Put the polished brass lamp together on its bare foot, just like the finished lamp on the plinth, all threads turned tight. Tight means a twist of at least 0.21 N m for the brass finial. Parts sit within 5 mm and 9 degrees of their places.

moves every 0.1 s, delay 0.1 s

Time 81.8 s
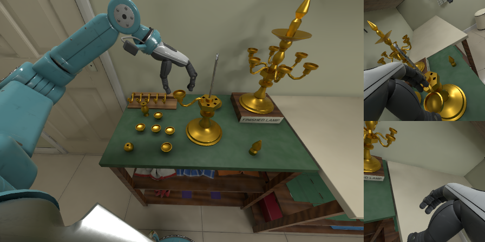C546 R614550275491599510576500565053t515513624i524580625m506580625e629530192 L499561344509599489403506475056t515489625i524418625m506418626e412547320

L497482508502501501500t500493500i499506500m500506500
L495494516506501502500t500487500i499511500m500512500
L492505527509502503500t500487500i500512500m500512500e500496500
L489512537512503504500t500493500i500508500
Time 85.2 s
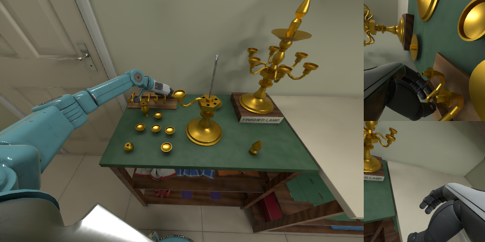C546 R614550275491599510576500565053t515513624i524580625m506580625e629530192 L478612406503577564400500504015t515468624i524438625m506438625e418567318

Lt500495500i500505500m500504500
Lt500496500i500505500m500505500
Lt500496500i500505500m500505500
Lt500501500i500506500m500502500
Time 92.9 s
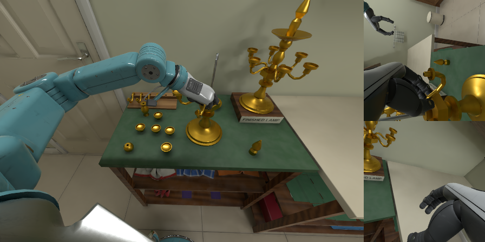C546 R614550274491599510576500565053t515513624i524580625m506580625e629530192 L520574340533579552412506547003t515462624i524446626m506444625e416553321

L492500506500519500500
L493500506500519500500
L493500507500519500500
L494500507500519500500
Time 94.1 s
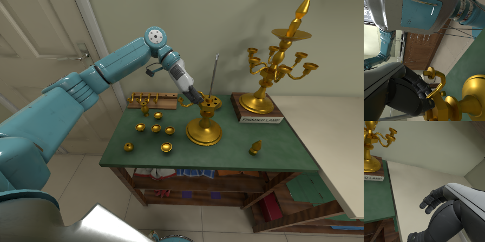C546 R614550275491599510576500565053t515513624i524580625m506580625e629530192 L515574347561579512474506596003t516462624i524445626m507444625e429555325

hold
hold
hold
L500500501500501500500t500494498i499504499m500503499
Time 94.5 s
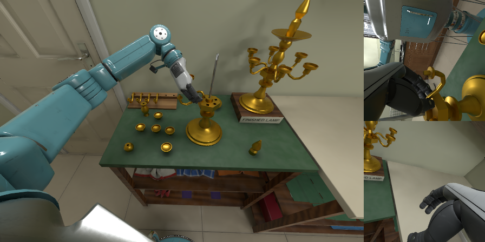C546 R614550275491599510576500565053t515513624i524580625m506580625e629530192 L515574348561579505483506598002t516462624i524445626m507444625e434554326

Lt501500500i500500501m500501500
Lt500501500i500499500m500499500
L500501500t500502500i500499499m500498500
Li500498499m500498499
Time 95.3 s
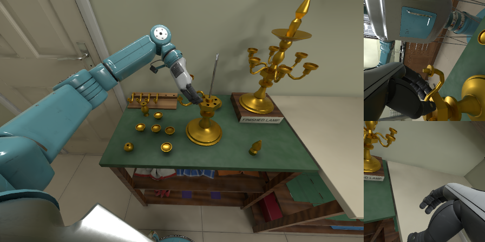C546 R614550275491599510576500565053t515513624i524580625m506580625e629530192 L514575349561579505484506599017t516469625i524437626m507437625e434554326

Li500498500
hold
hold
L496495500
L490486499
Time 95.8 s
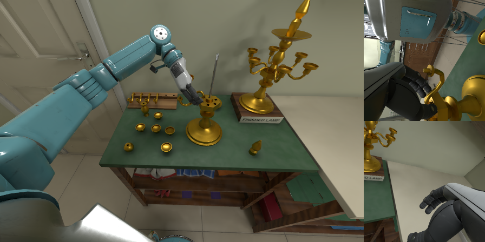C546 R614550275491599510576500565053t515513624i524580625m506580625e629530192 L514575348561579505484506599024t516473625i524433626m507433625e434554326

L484479499500499500500
L483478498500497501500
L486481498500494502500
L490486498499490504500
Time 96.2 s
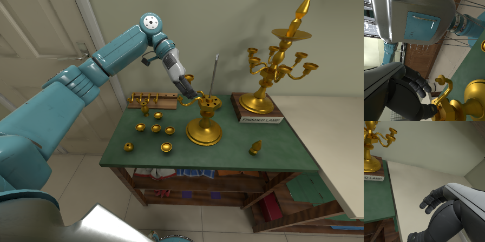C546 R614550275491599510576500565053t515513624i524580625m506580625e629530192 L508566348560579507481506598024t516473625i524433626m507433625e430551326

L492490499498486506500t500505500i500496500m500496500
L493490499498484507500t500510500i500490500m500490500e483490496
L492490499497483506500t500515500i500485500m500485500e483489496
L490490500497482506500t500514500i500486500m500486500
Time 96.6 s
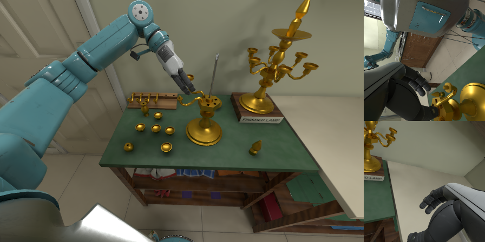C546 R614550275491599510576500565053t515513624i524580625m506580625e629530192 L504562348551584517461505592037t515479625i524427626m507427626e423548324

L489491501497482506500
L488493502496482506500
L487495502495482506500
L486497503495482506500
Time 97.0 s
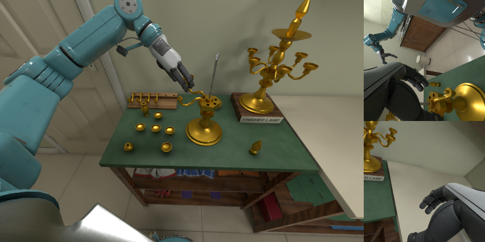C546 R614550275491599510576500565053t515513624i524580625m506580625e629530192 L499559349538590524438506578060t515490625i524416626m507416625e417544322

L486499504495483505500
L486501504495483505500
L485503505495482505500
L485506505494482504500
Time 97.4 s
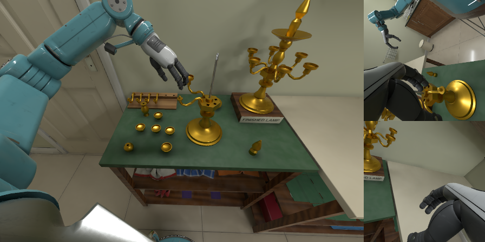C546 R614550275491599510576500565053t515513624i524580625m506580625e629530192 L493559350524594525420505560060t515491625i524415626m507416625e411543320

L485508505494483504500
L486511505493483504500
L487513505493482503500e486498491
L487516505493482502500
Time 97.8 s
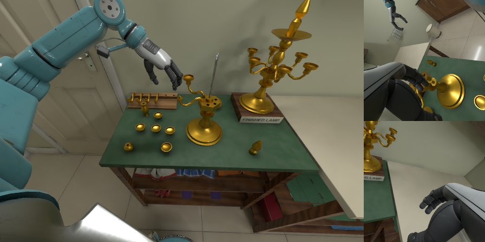C546 R614550275491599510576500565053t515513624i524580625m506580625e629530192 L486563352513597521407505537060t515491625i524415626m507416625e406543317

L487517505494482502500
L488520505493482502500
L490522504493482501500
L491525503493482501500
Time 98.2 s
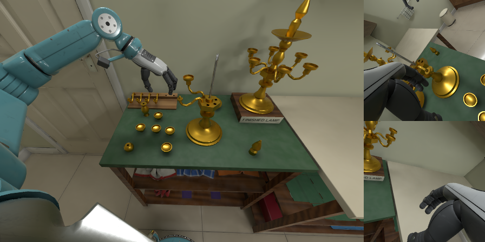C546 R614551275491599510576500565053t515513624i524580625m506580625e629530192 L481571354506599513401504511060t515491625i524415626m507416625e401543313

L493528501493483501500
L496531500493483500500
L499534498494482499500
L503537496494482499500
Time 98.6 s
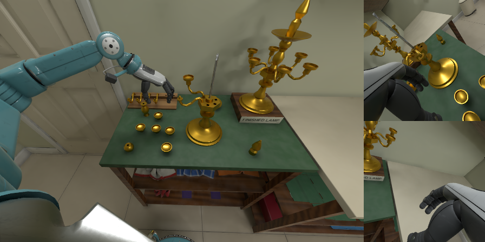C546 R614551275491599510576500565053t515513624i524580625m506580625e629530192 L478583354503600504401504485060t515491625i524415626m507416625e397546310

L509539492494482499500
L516540488494482498500
L518534486495484498500
L515524488496488498500
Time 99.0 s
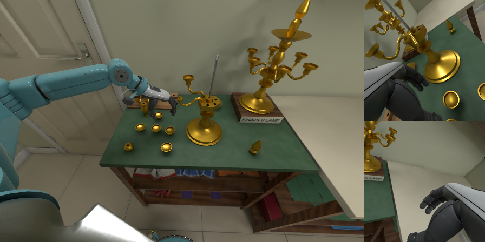C546 R614551275491599510576500565053t515513624i524580625m506580625e629530192 L483599350505600496409503460060t515491625i524415626m507416625e395550308

L510513492498492498500
hold
L501501499
hold
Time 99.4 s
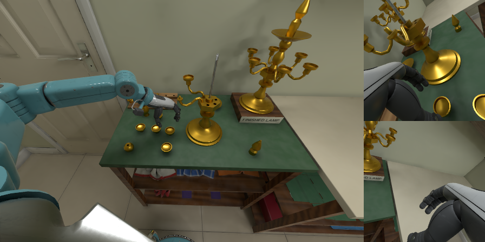C546 R614551275491599510576500565053t515513624i524580625m506580625e629530192 L487604347507600494413504451060t515491625i524415626m507416625e396552309

hold
L500511500499500501500e502500502
L501521499e504503503
L502524498
L501521498t500497500i500502500m500503500
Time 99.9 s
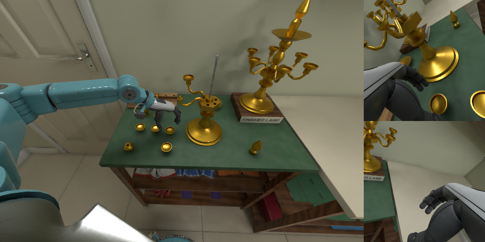C546 R614550275491599510576500565053t515513624i524580625m506580625e629530192 L487609347506600493413502451060t515491625i524415626m507416625e397552309

L501518499i499500500m500501500
L501516499t500492499i499503499m500504499
L501510499t499500500i500499500m500501500
Lt500495500i500503500m500504500
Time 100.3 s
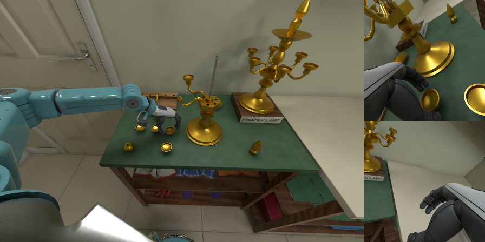C546 R614550275491599510576500565053t515513624i524580625m506580625e629530192 L487616346506600493413502451053t516486624i523417625m507418625e398555309

Lt500502500i500501500m499500500
Lt500498500i500502500m500502500
Lt500496500i500505500m500505500
Lm500505500
Lt500496500i500505500m500505500
Lt500496500i500505500m500505500
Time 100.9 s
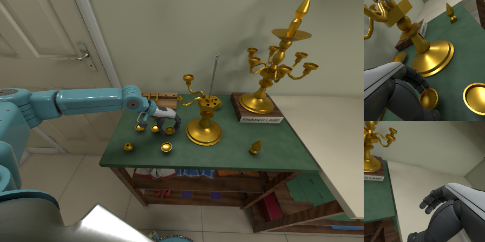C546 R614550275491599510576500565053t515513624i524580625m506580625e629530192 L487617346506600493413502451045t515482624i523422626m506424625e398556309

Li500505500m500505500
Lt500501500i500505500m500505500
Li500503500m500499500
Lt500493499i500502499m500502499
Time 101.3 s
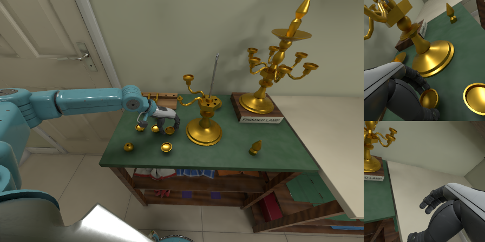C546 R614550275491599510576500565053t515513624i524580625m506580625e629530192 L487616346506600493413502451039t515482625i524428626m506428626e398556309

Lt501485497i500503499m500504498
Lt501481497i499506499m500508498
Lt501484497i499507499
Li499509499m500509498
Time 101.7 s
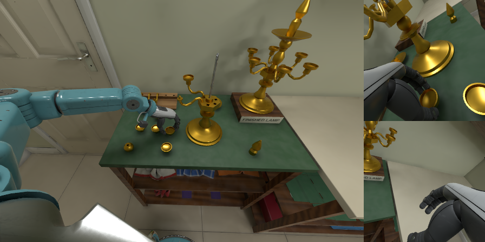C546 R614550275491599510576500565053t515513624i524580625m506580625e629530192 L487617346506600493413502451036t516479624i524427625m507428625e398556309

Li499509498
hold
hold
L500490500
L500479501
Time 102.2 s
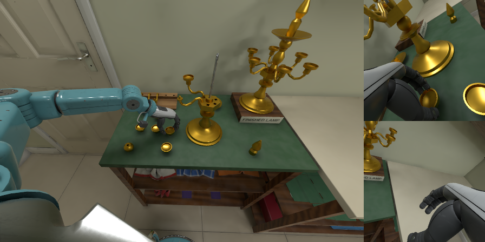C546 R614550275491599510576500565053t515513624i524580625m506580625e629530192 L487617346506600493413502451036t516479624i524428625m507428625e398556309

L498473504
L496472509500499499500
L494465515
L493457520500500498500
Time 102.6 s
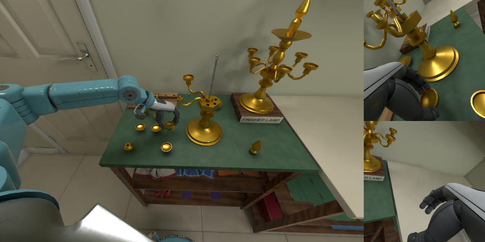C546 R614550275491599510576500565053t515513624i524580625m506580625e629530192 L487607348507600494413503451036t516479624i524428625m507428625e397553309

L495450520500502498500
L498448517500504498500
L505447511500507498500e509486509
L511447506500509498500
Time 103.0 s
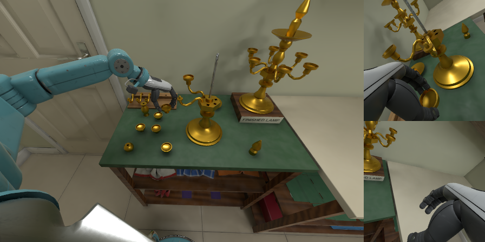C546 R614550275491599510576500565053t515513624i524580625m506580625e629530192 L485587355509599493412505453036t516479624i524428625m507428625e398548310

L518449501500512498500
L522453497499513498500
L520463496499512498500
L515474497500509499500
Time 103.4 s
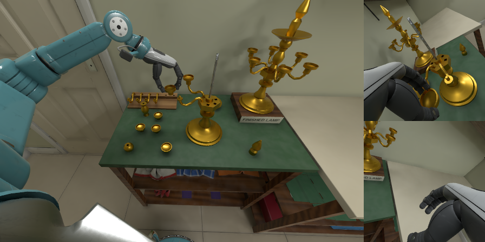C546 R614550275491599510576500565053t515513624i524580625m506580625e629530192 L491566356511599491406508467036t516479624i524428625m507428625e406543317

L508487499
L503495500
hold
L500500500500500499500
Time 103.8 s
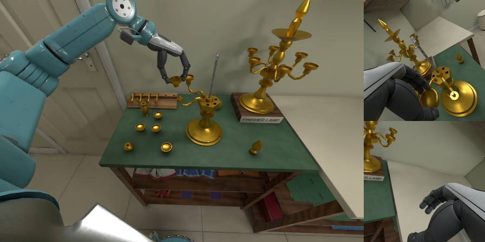C546 R614550275491599510576500565053t515513624i524580625m506580625e629530192 L495559355511599490404509475036t516479624i524428625m507428625e411541320

hold
hold
L503501490500500501500
L506502481
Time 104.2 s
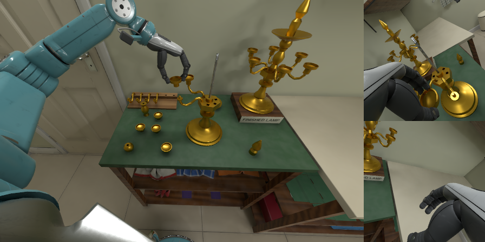C546 R614550275491599510576500565053t515513624i524580625m506580625e629530192 L495559355512599490404510475036t516479624i524428625m507428625e411541319

L507502476499500501500
L506503478
L504506486e495499497
L502509494
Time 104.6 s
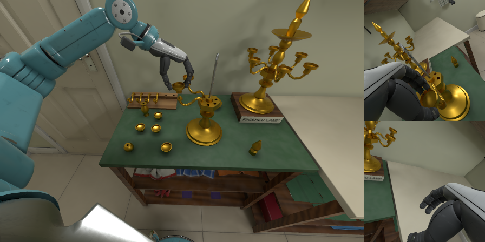C546 R614550275491599510576500565053t515513624i524580625m506580625e629530192 L498561346511599490403508475036t516479624i524428625m507428625e409541319

L501508498
L500509499
L500508500
L501507500
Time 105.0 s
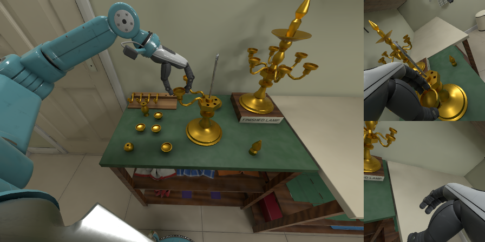C546 R614551275491599510576500565053t515513624i524580625m506580625e629530192 L498564345511599490403508475036t516479624i524428625m507428625e408542318

hold
hold
L500500500
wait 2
Lt501492499i500503500m500504499
Lt500499500i500500501m500501500
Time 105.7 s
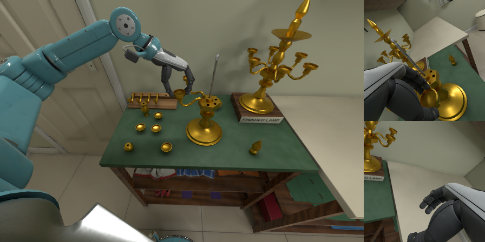C546 R614550275491599510576500565053t515513624i524580625m506580625e629530192 L499566345511599489403508475036t516479624i524428625m507428625e408543318

Lt500501500i500499500m500499500
Lt500501500i500499500m500498500
Lt500502500i500498500m500498500
Lt500502500i500497500m500497500
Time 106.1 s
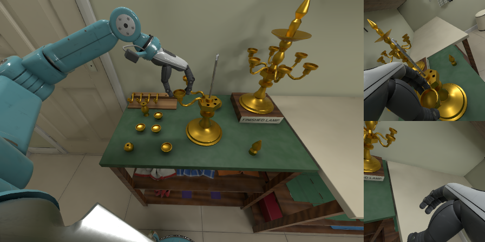C546 R614550275491599510576500565053t515513624i524580625m506580625e629530192 L499566345511599489403508475040t516482625i524427626m507427626e408543318

Lt500508500i500492500m500492500
Lt500507500m500492500
Lt500505500
hold
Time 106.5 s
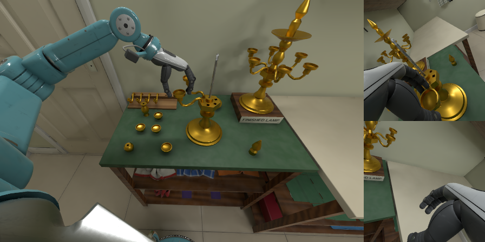C546 R614550275491599510576500565053t515513624i524580625m506580625e629530192 L499566345511599489403508475053t516488625i524420626m507420626e408543318

hold
hold
L499495500
L498484501
L497476503t500493500i500506500m500506500
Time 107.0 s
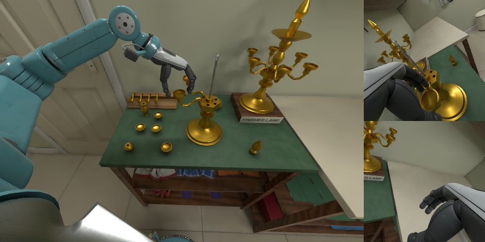C546 R614550275491599510576500565053t515513624i524580625m506580625e629530192 L498564345511599489403508475056t515489625i524418626m507418626e408542318

L497475504t500487500i500511500m500512500
L495483508502501501500t500487500i500512500m500513500
L491494517506502502500t500489500i500507500m500506500
L485505527509503503500t500496500i500506500m500506500
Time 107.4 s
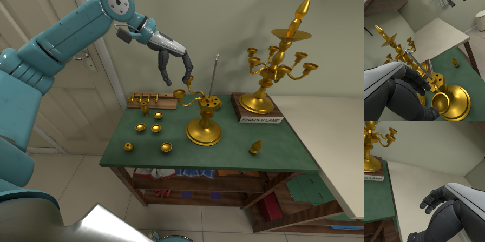C546 R614551275491599510576500565053t515513624i524580625m506580625e629530192 L497556348510599491403508476033t516477625i524429626m507430626e410539319

L479513537511503503500t500500499i500503499m500502499
L475519541513503504500t500495499i499505499m499505499
L474524540514504504500t500498500i500501500m500501500e491505495
L475529536515504504500
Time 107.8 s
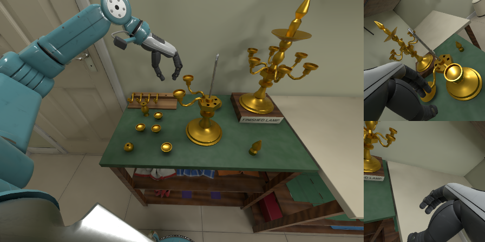C546 R614550275491599510576500565053t515513624i524580625m506580625e629530192 L488562364505600507402507482024t516473624i523435625m506434625e409541318

L475534533515505504500
L476538529516505504500
L477541527517505503500
L479542527517505503500
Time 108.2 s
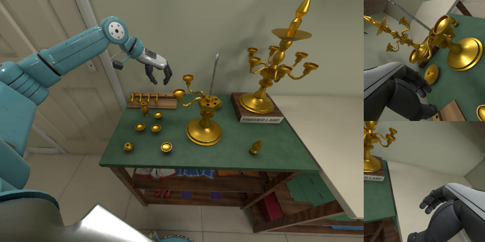C546 R614550274491599510576500565053t515513624i524580625m506580625e629530192 L477576378501596529401504490024t516473625i524434626m507434626e404545316

L479542528517505503500
L481541529518505503500
L482540531518505502500
L487535528516505502500
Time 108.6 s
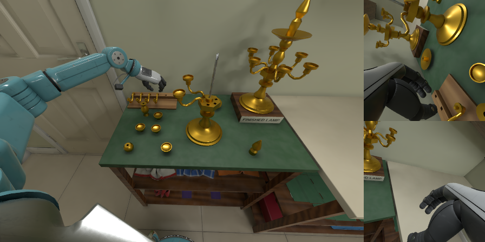C546 R614550274491599510576500565053t515513624i524580625m506580625e629530192 L469593391501586551400502498024t516473625i524434626m507433626e401551312

L492526521513504501500
L497515513508503501500e503505500
L498506506504501501500
hold
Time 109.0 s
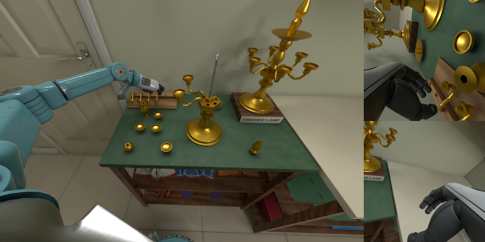C546 R614550275491599510576500565053t515513624i524580625m506580625e629530192 L466602399502577564400500504024t516473625i524434626m507433626e402556312

L500501499
hold
L500501501
L501508507
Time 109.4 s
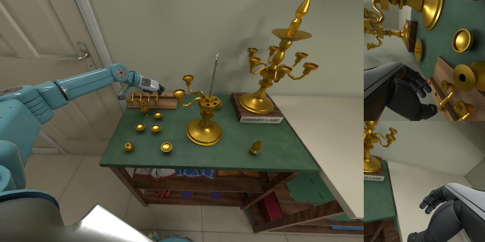C546 R614550275491599510576500565053t515513624i524580625m506580625e629530192 L466603399502577564400500503024t516473625i524434626m507433626e402556312

L502516512500501499500
L502518514
L500516513t500497500i500503500m500503500
L500514511t500496499i500503499m500502499
